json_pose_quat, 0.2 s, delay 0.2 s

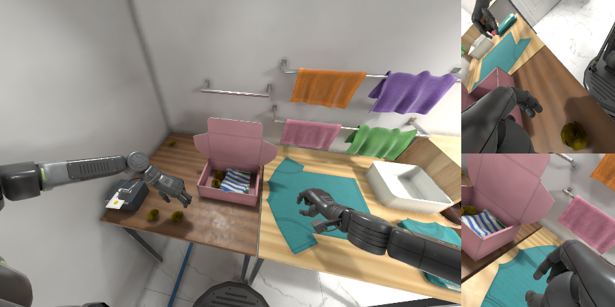R 403 -196 903, 22 22 -95, 95 19 26, 8, tips 15 30 124, 15 64 125, 7 44 74, -10 40 66, -22 39 59. L 384 273 854, 4 0 -100, 6 100 0, 62, tips 15 -9 124, 24 -86 126, 7 -86 125, -10 -41 66, -21 -39 59. Base. Head 8 42. Camera 80 12 1434, 72 10 -68, 14 -99 0
{"right": {"position": [0.403, -0.196, 0.903], "rotation": [0.015, 0.615, 0.773, 0.156], "gripper": 0.008, "thumb": [0.015, 0.030, 0.124], "index": [0.015, 0.064, 0.125], "middle": [0.007, 0.044, 0.074], "ring": [-0.010, 0.040, 0.066], "little": [-0.022, 0.039, 0.059]}, "left": {"position": [0.384, 0.273, 0.854], "rotation": [0.020, 0.031, 0.999, 0.000], "gripper": 0.062, "thumb": [0.015, -0.009, 0.124], "index": [0.024, -0.086, 0.126], "middle": [0.007, -0.086, 0.125], "ring": [-0.010, -0.041, 0.066], "little": [-0.021, -0.039, 0.059]}, "base": [0.000, 0.000, 0.000], "head": [0.140, 0.735]}

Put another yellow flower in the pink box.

{"right": {"rotation": [0.014, 0.615, 0.772, 0.156], "gripper": 0.009, "ring": [-0.010, 0.040, 0.065], "little": [-0.021, 0.039, 0.060]}, "left": {"position": [0.362, 0.285, 0.825], "rotation": [0.019, 0.031, 0.999, -0.001], "thumb": [0.015, -0.008, 0.124], "index": [0.023, -0.086, 0.125], "ring": [-0.010, -0.041, 0.065]}}
